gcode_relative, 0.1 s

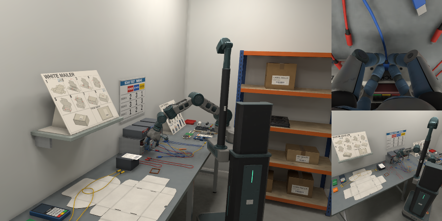R 199 625 46, 18 32 -93, -29 92 26, 17, tips 0 -17 157, 16 0 158, 0 18 158, -20 0 158. Base. Camera -1760 816 731, 97 -15 -20, -15 -99 3

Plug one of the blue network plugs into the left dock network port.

G91 G1 X0.0 Y0.0 Z0.0 A0.0 B0.0 C0.0 S10.9
M100 (thumb) 0.0 3.0 0.1
M100 (index) -1.0 0.0 0.6
